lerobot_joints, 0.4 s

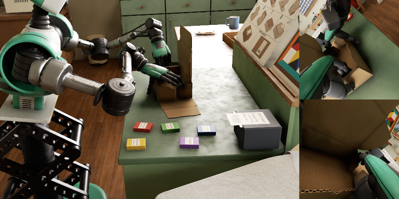R joints 79 20 -79 110 18 -114 96, 526 -27 27, 24 -12 -96, 86 -43 27, 96, tips 15 -29 113, 21 122 114, 4 123 114, -13 123 111, -29 119 91. L joints 60 40 -33 97 87 -88 -53, 533 143 49, 14 -3 -99, 1 100 -3, 4, tips 15 -39 124, 23 -59 125, 6 -58 125, -10 -43 56, -22 -42 51. Torso joints 182. Base. Camera 336 -1266 567, 9 90 -42, 99 -12 -5
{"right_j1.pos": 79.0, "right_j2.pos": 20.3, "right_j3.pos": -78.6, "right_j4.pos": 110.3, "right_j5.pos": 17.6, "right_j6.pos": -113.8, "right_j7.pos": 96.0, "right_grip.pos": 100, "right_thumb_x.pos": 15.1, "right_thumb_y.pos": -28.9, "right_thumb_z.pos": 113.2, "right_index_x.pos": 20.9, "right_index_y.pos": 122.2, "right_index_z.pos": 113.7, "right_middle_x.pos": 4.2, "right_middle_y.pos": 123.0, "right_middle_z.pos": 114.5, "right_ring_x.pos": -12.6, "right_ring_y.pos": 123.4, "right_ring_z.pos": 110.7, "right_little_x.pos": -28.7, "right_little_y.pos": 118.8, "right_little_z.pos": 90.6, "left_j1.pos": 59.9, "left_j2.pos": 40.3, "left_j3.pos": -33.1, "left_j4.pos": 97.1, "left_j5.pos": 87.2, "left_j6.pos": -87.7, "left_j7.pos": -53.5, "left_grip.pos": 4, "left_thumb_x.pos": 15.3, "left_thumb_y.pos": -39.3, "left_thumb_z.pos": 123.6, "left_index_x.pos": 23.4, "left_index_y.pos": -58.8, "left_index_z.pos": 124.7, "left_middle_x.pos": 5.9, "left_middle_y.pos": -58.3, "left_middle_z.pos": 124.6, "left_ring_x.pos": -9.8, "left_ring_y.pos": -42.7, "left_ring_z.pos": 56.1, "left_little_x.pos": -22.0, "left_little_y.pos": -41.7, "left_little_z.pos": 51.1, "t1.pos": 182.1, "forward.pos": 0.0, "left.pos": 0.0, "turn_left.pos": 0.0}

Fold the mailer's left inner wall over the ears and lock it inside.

{"right_j1.pos": 79.0, "right_j2.pos": 20.3, "right_j3.pos": -78.6, "right_j4.pos": 110.2, "right_j5.pos": 17.6, "right_j6.pos": -113.7, "right_j7.pos": 96.0, "right_grip.pos": 100, "right_thumb_x.pos": 15.3, "right_thumb_y.pos": -29.8, "right_thumb_z.pos": 112.8, "right_index_x.pos": 20.8, "right_index_y.pos": 121.8, "right_index_z.pos": 113.8, "right_middle_x.pos": 4.2, "right_middle_y.pos": 123.0, "right_middle_z.pos": 114.8, "right_ring_x.pos": -12.6, "right_ring_y.pos": 123.4, "right_ring_z.pos": 110.6, "right_little_x.pos": -29.0, "right_little_y.pos": 118.7, "right_little_z.pos": 90.5, "left_j1.pos": 59.8, "left_j2.pos": 40.3, "left_j3.pos": -33.1, "left_j4.pos": 97.1, "left_j5.pos": 87.1, "left_j6.pos": -87.6, "left_j7.pos": -53.5, "left_grip.pos": 10, "left_thumb_x.pos": 15.2, "left_thumb_y.pos": -36.5, "left_thumb_z.pos": 123.9, "left_index_x.pos": 23.4, "left_index_y.pos": -61.8, "left_index_z.pos": 124.9, "left_middle_x.pos": 6.0, "left_middle_y.pos": -60.0, "left_middle_z.pos": 124.8, "left_ring_x.pos": -9.9, "left_ring_y.pos": -42.5, "left_ring_z.pos": 56.2, "left_little_x.pos": -21.5, "left_little_y.pos": -41.3, "left_little_z.pos": 51.4, "t1.pos": 182.1, "forward.pos": 0.0, "left.pos": 0.0, "turn_left.pos": 0.0}
